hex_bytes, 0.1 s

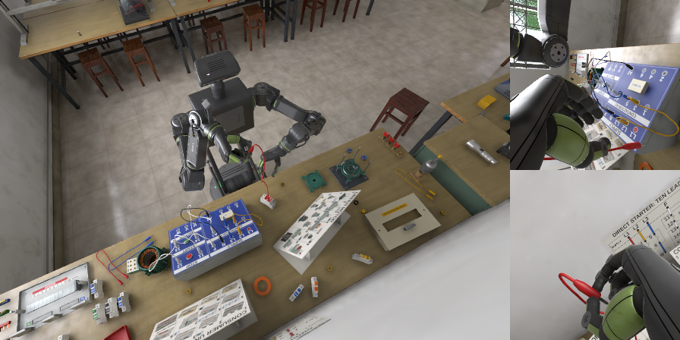R -31 613 426, 97 23 -12, -12 -1 -99, 0, tips 18 36 106, 19 56 107, 7 45 62, -10 43 56, -22 42 51. L 22 871 498, -9 81 -58, 99 1 -15, 25, tips 15 -27 124, 21 -67 125, 4 -67 126, -13 -68 122, -27 -70 109. Base. Camera 2018, -4 86 51, 100 4 0

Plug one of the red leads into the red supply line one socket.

800800800800800800FFF800800800800800800800800800800800800800800800800800800800800800BD7800800800800800800800800800800800800800800800800800800
